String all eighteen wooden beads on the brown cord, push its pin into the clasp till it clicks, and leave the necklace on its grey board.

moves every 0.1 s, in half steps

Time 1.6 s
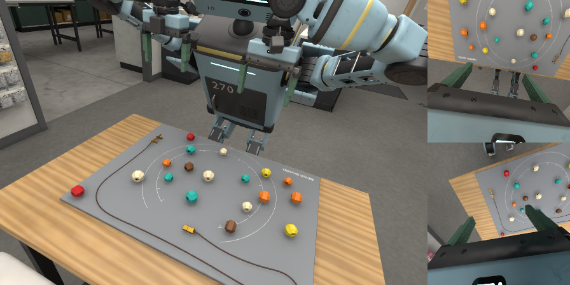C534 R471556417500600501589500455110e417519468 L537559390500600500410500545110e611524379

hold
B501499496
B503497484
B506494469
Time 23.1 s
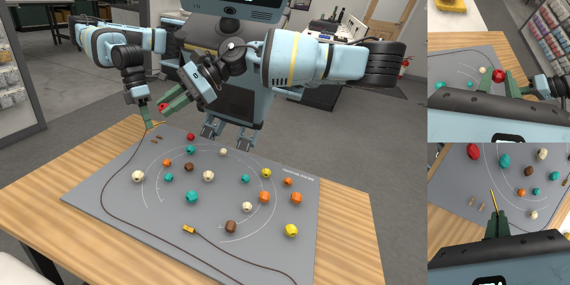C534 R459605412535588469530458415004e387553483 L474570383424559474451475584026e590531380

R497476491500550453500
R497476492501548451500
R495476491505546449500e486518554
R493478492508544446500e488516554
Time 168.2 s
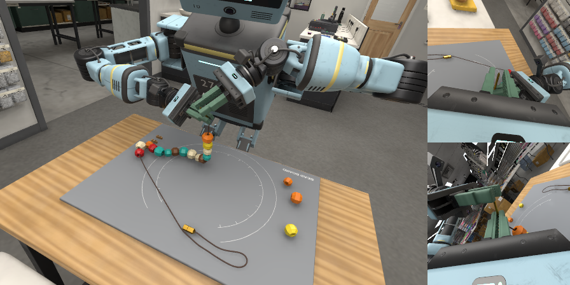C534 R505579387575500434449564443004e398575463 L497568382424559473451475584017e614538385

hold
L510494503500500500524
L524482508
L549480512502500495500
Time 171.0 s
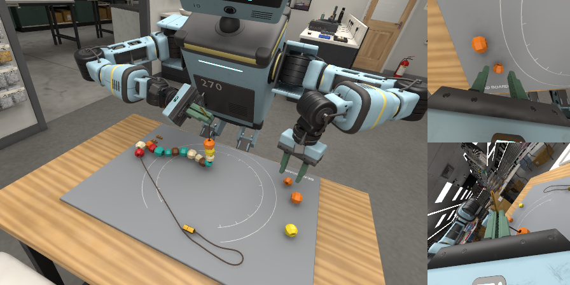C534 R505579387575500433449564443004e399575463 L567614378500600500426500567041e641554401

L499540498500494500500
L500528500500496500500
R501498502 L500518500
L500510500500498500460
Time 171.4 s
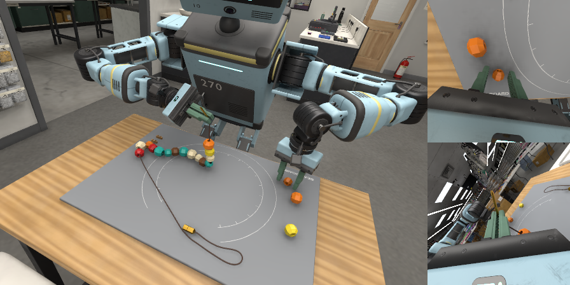C534 R505579387575500434449564443004e399575463 L567620378500600500424500565041e640556400

L500504500500498500460
L500500500500500500460
hold
L500496500
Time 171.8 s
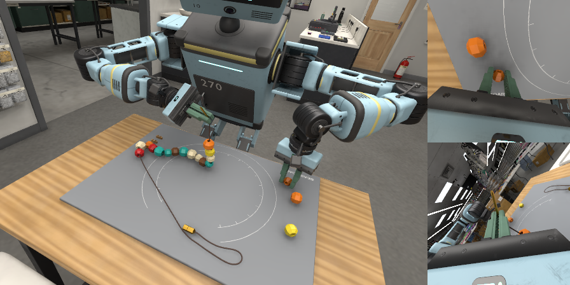C534 R505579387575500434449564443004e398575463 L567620378500600500424500565023e640556400

L494474500
L485448501499500503500
L470426500495504515500
R500500500 L455412499490506525500
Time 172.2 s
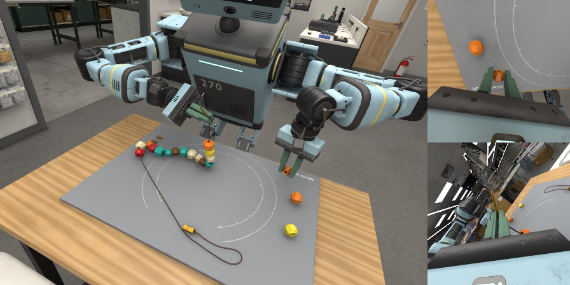C534 R505579387575500434449564443004e398575463 L563607378493600497425496566023e640554400

R502498499 L442408500488508532500
R504498499 L436410500487508535500e505480507
R508496497 L431412498484508538500e505478507
R509492497 L427412499482510538500
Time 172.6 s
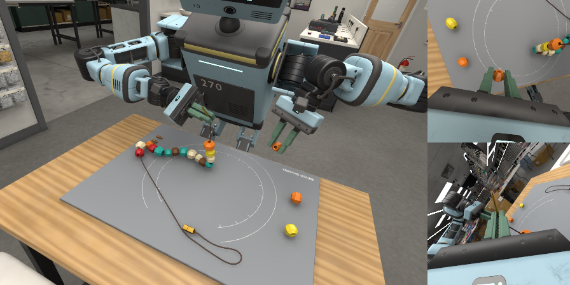C534 R506578386575500434449564443004e399574463 L548587378466593488432485572023e641549402

R511490494 L425416500484510538500
R511488494 L423418498484508538500
R511488496 L418420496481508537500
R511488496 L414422497480508537500
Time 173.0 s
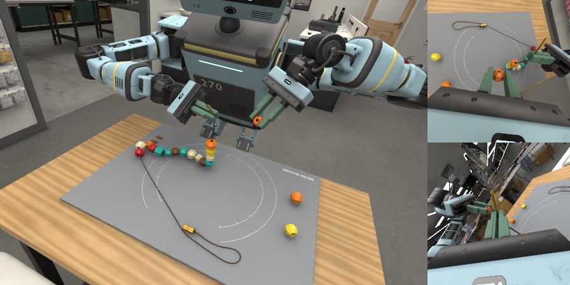C534 R509576385575500434449564443004e401572460 L531569378441578479442477578023e638546399

R511490494 L411428496480506537500e473478480
R511492494 L409436495481506535500e465476474
R508494497 L402452493486504526500e441470462
R504496499 L403472491493502515500e428470456
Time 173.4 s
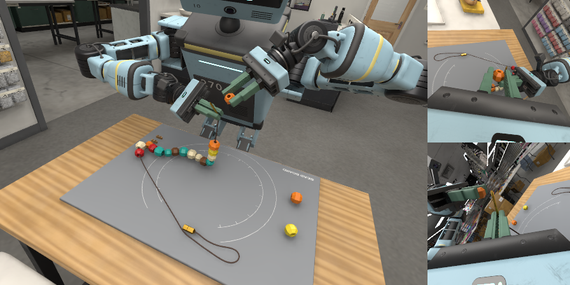C534 R511574384575500433449564443004e402570458 L513557378426562474450475583023e629540393

L419496489e435478462
L445514490499500503500
L472514493
hold
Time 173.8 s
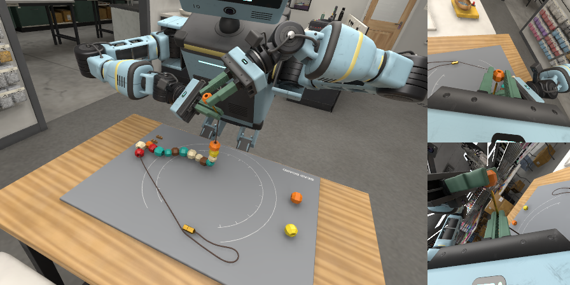C534 R511574384575500433449564443004e402570457 L500558376424559474451475584023e618537387

hold
L500502500
hold
hold
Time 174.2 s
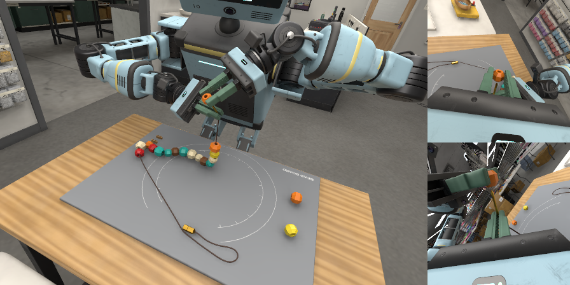C534 R511574384575500433449564443004e402570457 L500558376424559474451475584023e618537387

hold
hold
L503502503
L504504505
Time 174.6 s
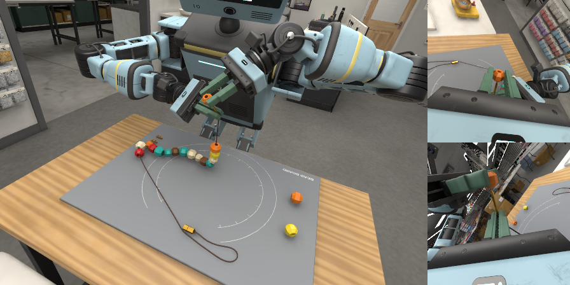C534 R511574384575500433449564443004e402570457 L500558377424559474451475584023e618537387

L505508509
L509514512
L511520513
L511522513
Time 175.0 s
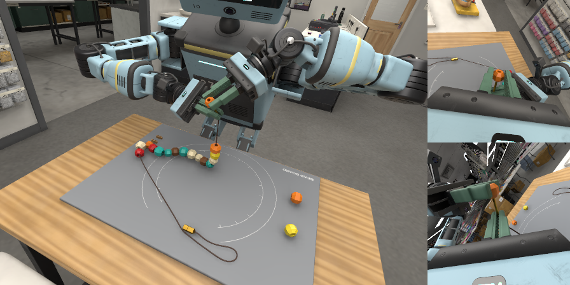C534 R511574384575500433449564443004e402570457 L502562379424559473451475584023e620539387

L510516509
L507510506500500500513
hold
hold
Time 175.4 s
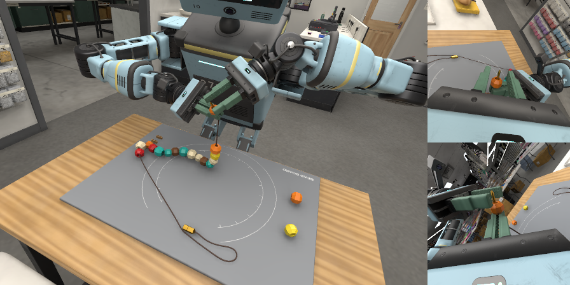C534 R511574384575500433449564443004e402570457 L503564380424559473451475584036e621540388

hold
L500500500500500500464
hold
hold
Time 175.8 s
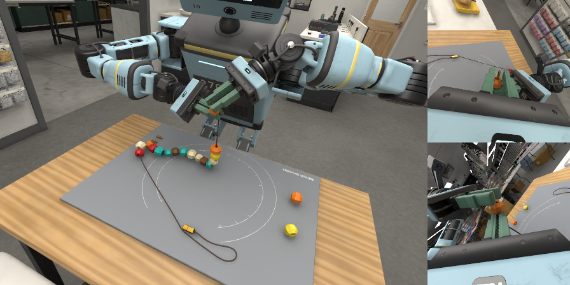C534 R511574384575500433449564443004e402570457 L503564380424559473451475584011e621540388

hold
hold
hold
R500500500500500500540
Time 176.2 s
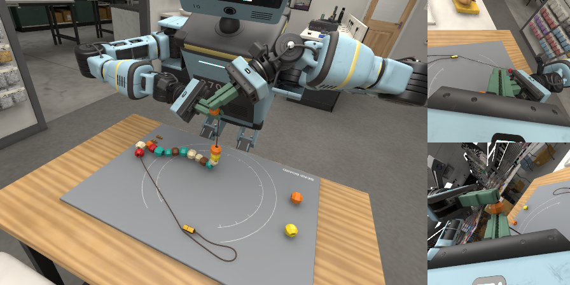C534 R511574384575500433449564443004e402570457 L503564380424559473451475584003e621540388

R500500500500500500540
R500500500500500500540
R500500500500500500540
R500500500500500500535
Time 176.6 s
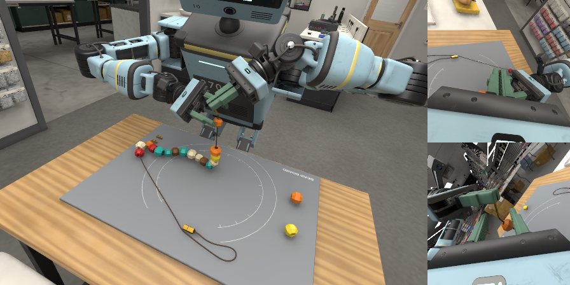C534 R511574384575500433449564443055e402570457 L503564380424559473451475584003e621540388

hold
hold
hold
hold
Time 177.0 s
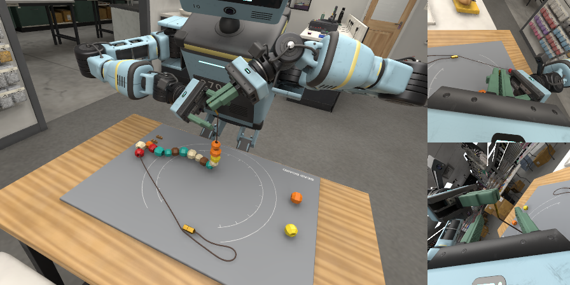C534 R511574384575500433449564443068e402570457 L503564380424559473451475584003e621540388

hold
hold
hold
R500500500500500500460
R500500500500500500460
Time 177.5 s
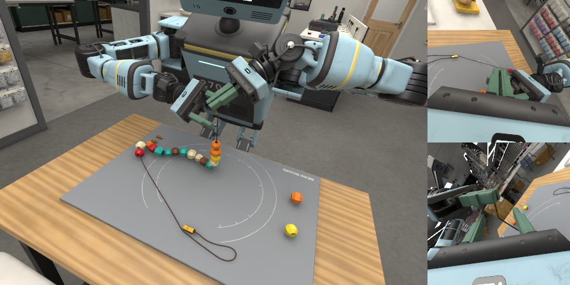C534 R511574384575500433449564443053e402570457 L503564380424559473451475584003e621540388

R500500500500500500460
R500500500500500500460
R500500500500500500469
hold
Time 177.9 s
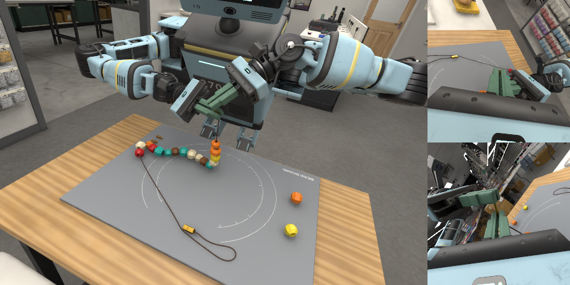C534 R511574384575500433449564443004e402570457 L503564380424559473451475584003e621540388

hold
hold
L501500502500500500514
hold
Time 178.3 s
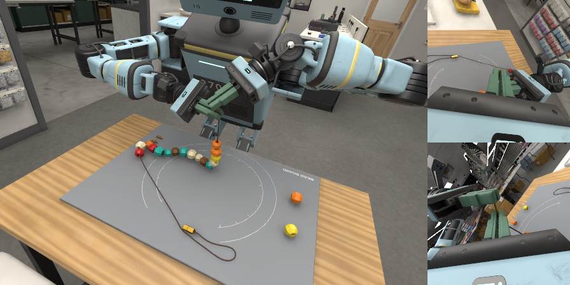C534 R511574384575500433449564443004e402570457 L503564380424559473451475584012e621540388

hold
hold
L504496501500500500530
L520484508
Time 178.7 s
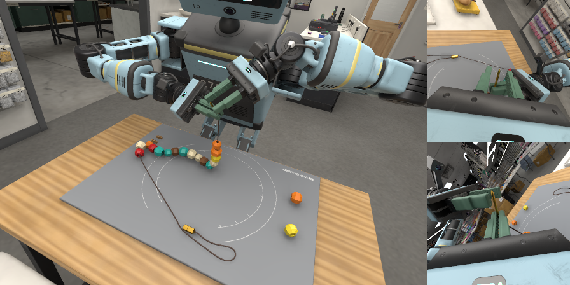C534 R511574384575500433449564443004e402570457 L504563380424559473451475583039e622540388

L542480510499502496500
L570498500494508485500
L590522488492516473500e560516542
L595546480489524459500
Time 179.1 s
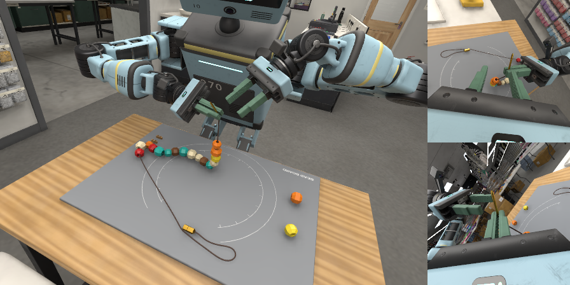C534 R511574384575500433449564443004e402570457 L520564380431568476455486588047e632542395

L595560476488530451500
L594570472491534448500
L593574470493538447500
L591576469496540448500
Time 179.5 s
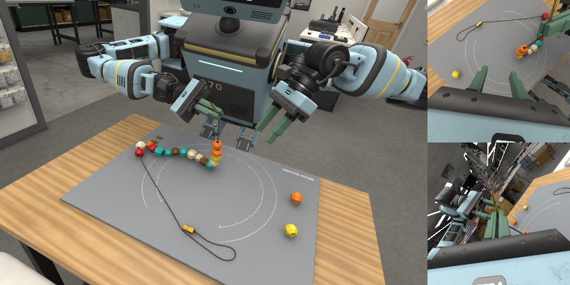C534 R511574384575500433449564443004e402570457 L540579373456588485479506598047e638547399

L589578470499540449500e502510499
L585580471501542451500e499506496
L583580472504542454500
L579584471508540457500
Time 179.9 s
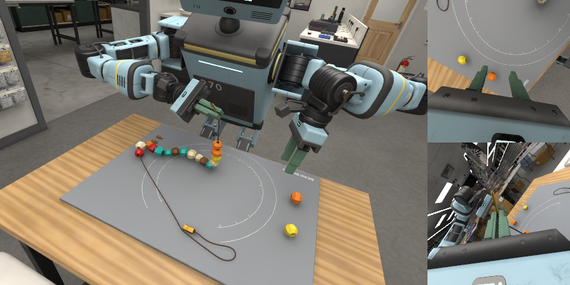C534 R511574384575500433449564443004e402570457 L559597367485599496513506599047e638550398

L569582475508536463500
L547570483504522477500
L526552490502508489500
L511528496501502496500
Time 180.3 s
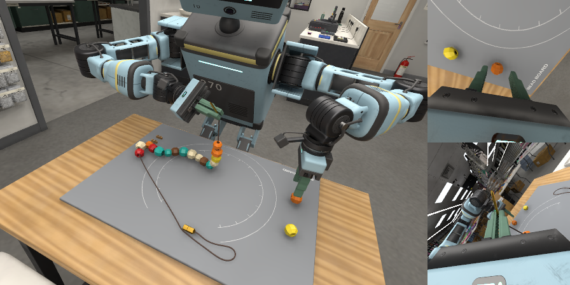C534 R511574384575500433449564443004e402570457 L568610363500600500527500596047e637553397

L503510497
hold
L500502500
hold
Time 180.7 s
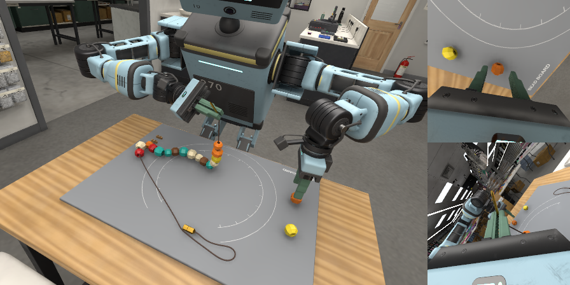C534 R511574384575500433449564443004e402570457 L568611363500600500527500596047e637553397

L500500500
hold
L500500500
L502516499
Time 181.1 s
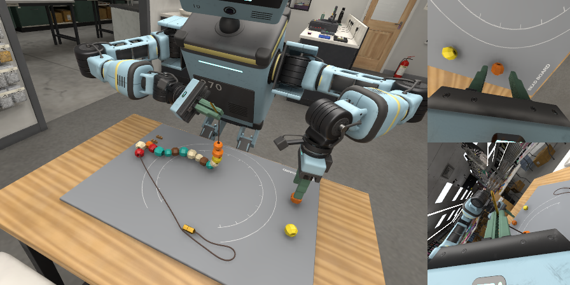C534 R511574384575500433449564443004e402570457 L568611363500600500527500596047e637553397

L503536497500502500500
L503540497e501506497
L500532500500502500500e499502498
L500520500e499500498
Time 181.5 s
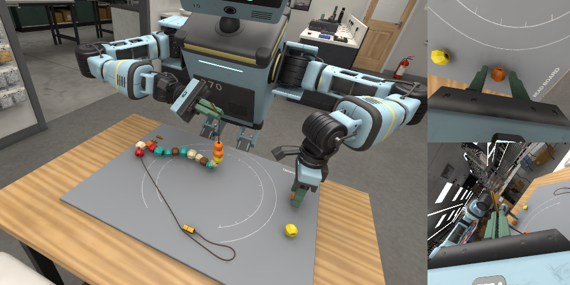C534 R511574384575500433449564443004e402570457 L568619363500600500528500596047e637555397

L500512500500502500460
L500504500500500500460
L500500500500500500460
L498500501500500500468
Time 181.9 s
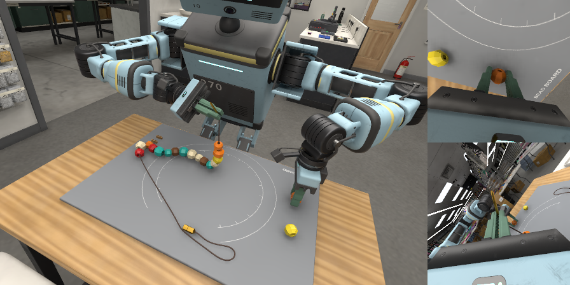C534 R511574384575500433449564443004e402570457 L568620362500600500529500596029e636555396

L498498501
L494476502499500503500
L486448503499498503500
L469426507496486512500
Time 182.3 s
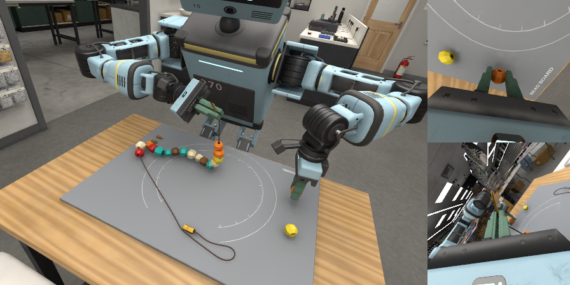C534 R511574384575500433449564443004e402570457 L566612363498600499526501596029e636554396

L450410508493472526500
R502500499 L438404510493464534500
R506500498 L428404514494460541500e509478512
R508500497 L422408514497460544500
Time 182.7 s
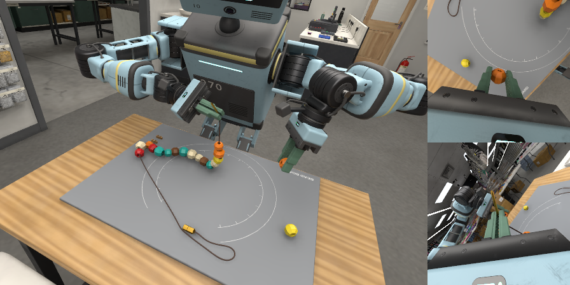C534 R512574384575500433449564443004e403570457 L551591366472596490497510599029e638550398

R511500496 L420410514499460545500
R514500493e511508490 L416412516503462548500
R514500493 L414412515505462549500
R513500495 L411414513507464549500
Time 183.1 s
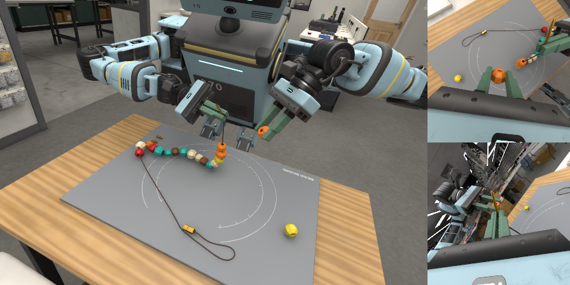C534 R514574383575500434449564443004e405571455 L536574369448583482469502595029e637546398

R513500495 L407420515510468550500
R511500494 L404426516512472549500e472478481
R507500495 L401436515512476545500e459470475
L414464510508484529500
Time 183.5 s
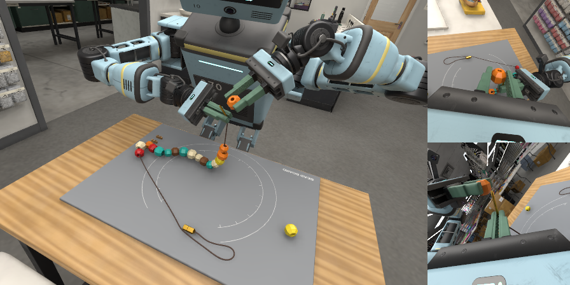C534 R516574382575500433449564443004e407571453 L512556373426562474452478585029e629541393

L434494505505492513500
L461508499
L487508498499500503500
hold
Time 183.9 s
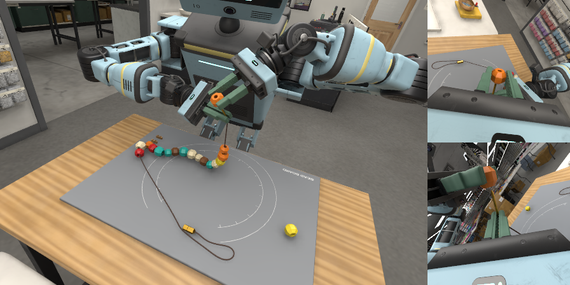C534 R516574382575500433449564443004e407571453 L505557374424559473451475584029e623539389

L500502500500500500500
hold
R500500500
L502500499
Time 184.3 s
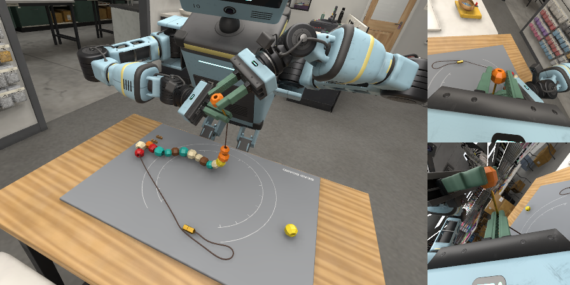C534 R516574382575500433449564443004e407571453 L505557374424559474451475584029e623539389

hold
hold
hold
L496502501497502497500
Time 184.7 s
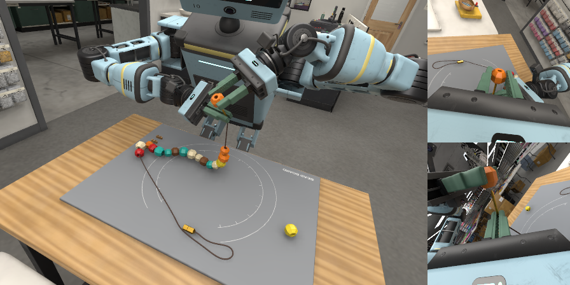C534 R517574382575500433449564443004e407571453 L505557374424559473451475584029e623539389

L494504502496504495500
L497504503
L503506503500502500500
L508510505
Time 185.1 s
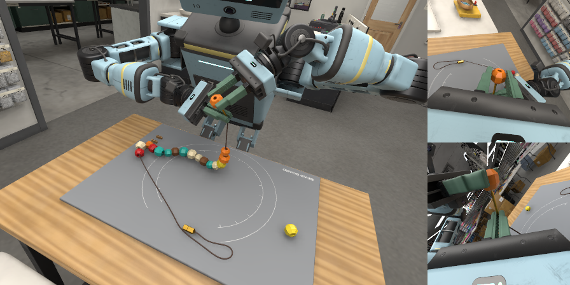C534 R517574382575500433449564443004e407571453 L505559374424560474453477585029e622539389

L510514509
L509518512
L510518511
L509512507
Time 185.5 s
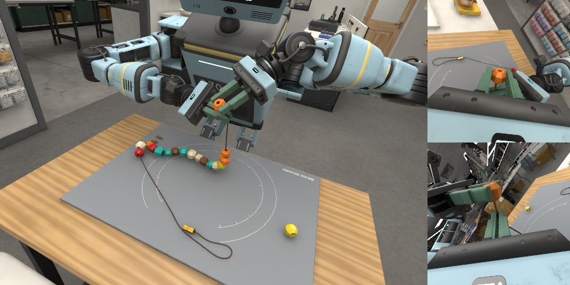C534 R517574382575500433449564443004e407571453 L507562377424560474453477585029e625541390

L506508504500500500513
hold
hold
hold
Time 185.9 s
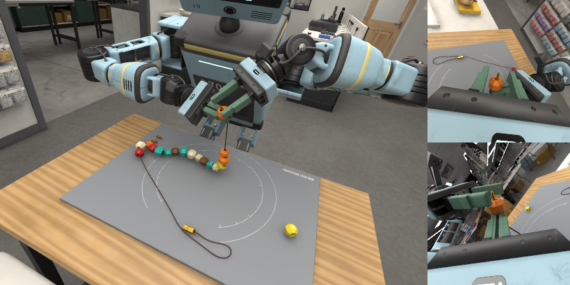C534 R517574382575500433449564443004e407571453 L508563377424560474453477585042e626542390

L500500500500500500460
L500500500500500500460
L500500500500500500467
hold
